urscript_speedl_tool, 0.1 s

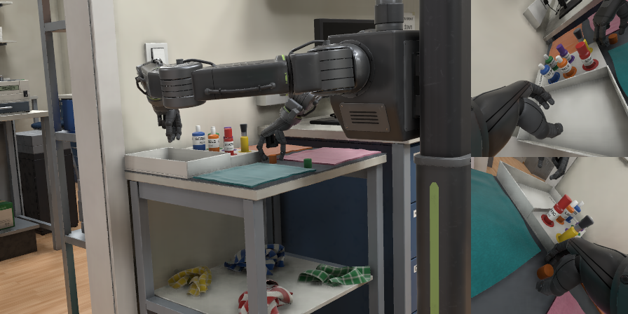R 94 276 1732, 0 100 0, -91 0 40, 36, tips 12 15 105, 20 64 105, 6 63 105, -8 34 55, -18 33 50. L -183 197 1667, 0 100 0, -20 0 -98, 35, tips 13 -15 104, 20 -63 105, 5 -63 105, -8 -34 55, -18 -33 50. Base. Camera 1095, -1 15 99, 100 5 0

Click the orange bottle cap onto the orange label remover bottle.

speedl(in_tool([0.000, 0.000, 0.000, 0.00, 0.00, 0.00]), a=5) # right
rq_move(173) # right
set_thumb([0.000, 0.000, 0.000]) # right
set_index([0.000, 0.000, 0.000]) # right
set_middle([0.000, 0.000, 0.000]) # right
set_ring([0.000, 0.000, 0.000]) # right
set_little([0.000, 0.000, 0.000]) # right
speedl(in_tool([0.000, 0.000, 0.000, 0.00, 0.00, 0.00]), a=5) # left
rq_move(143) # left
set_thumb([0.000, 0.000, 0.000]) # left
set_index([0.000, 0.000, 0.000]) # left
set_middle([0.000, 0.000, 0.000]) # left
set_ring([0.000, 0.000, 0.000]) # left
set_little([0.000, 0.000, 0.000]) # left
set_base([0.000, 0.000, 0.00])
